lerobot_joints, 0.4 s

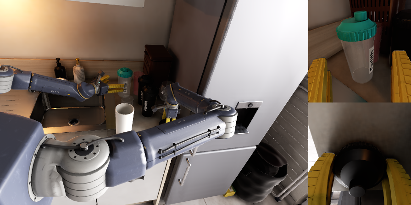R joints 88 66 -105 88 -116 86 -94, 567 -537 7, 0 -1 -100, 100 3 0, 85. L joints 83 1 -112 69 -12 -36 -50, 798 -223 126, 75 -65 -15, -65 -76 0, 106. Camera -223 -329 754, 80 -11 -59, -5 -99 13
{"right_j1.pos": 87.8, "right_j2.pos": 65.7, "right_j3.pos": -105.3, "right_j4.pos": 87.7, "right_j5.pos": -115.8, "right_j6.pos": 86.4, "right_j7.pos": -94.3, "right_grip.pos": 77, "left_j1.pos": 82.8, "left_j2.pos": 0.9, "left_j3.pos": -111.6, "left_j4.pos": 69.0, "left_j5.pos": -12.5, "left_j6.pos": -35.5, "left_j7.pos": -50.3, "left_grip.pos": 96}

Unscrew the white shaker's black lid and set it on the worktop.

{"right_j1.pos": 87.7, "right_j2.pos": 65.7, "right_j3.pos": -105.3, "right_j4.pos": 87.6, "right_j5.pos": -115.8, "right_j6.pos": 86.3, "right_j7.pos": -94.3, "right_grip.pos": 93, "left_j1.pos": 82.8, "left_j2.pos": 1.0, "left_j3.pos": -111.6, "left_j4.pos": 69.0, "left_j5.pos": -12.5, "left_j6.pos": -35.5, "left_j7.pos": -50.3, "left_grip.pos": 96}
